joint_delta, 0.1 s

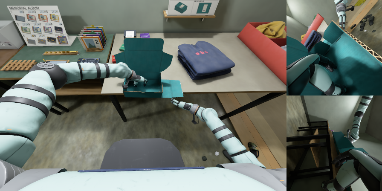R joints -3 38 -13 97 126 -40 -117, 429 -237 764, 71 25 -66, 12 88 46, 48, tips 13 9 104, 18 70 105, 3 70 105. L joints 81 35 -93 75 109 -31 -27, 540 9 816, 14 1 -99, -18 98 -1, 47, tips 13 -9 105, 18 -69 106, 3 -70 105. Torso joints 249. Base. Head -1 52. Camera 123 -2 1360, 52 -1 -85, -2 -100 0

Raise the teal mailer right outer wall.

R536512495492504500536500t500500500i500499500m500500500 L492491498486501498491502t502500500i501497500m500500500 B500500500
